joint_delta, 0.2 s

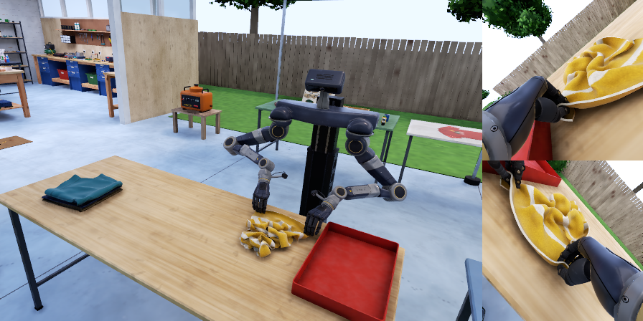R joints 74 60 -125 127 8 -56 60, 380 -136 817, 12 4 -99, 94 31 13, 0, tips 16 45 120, 21 60 124, 4 60 123, -12 61 122, -28 63 109. L joints 91 41 -131 118 -21 -37 58, 448 119 829, 46 -14 -87, -84 24 -48, 0, tips 15 -39 125, 22 -50 126, 3 -48 125, -13 -47 122, -28 -49 109. Torso joints 545. Base. Camera 1627 415 1627, -81 -45 -37, -50 87 4

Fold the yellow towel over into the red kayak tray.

R503499496501496501501515t499487504i499506501m500500502r500498500l500498500 Lt506455472i495527485m503513493r500500500l500500500 B500500500
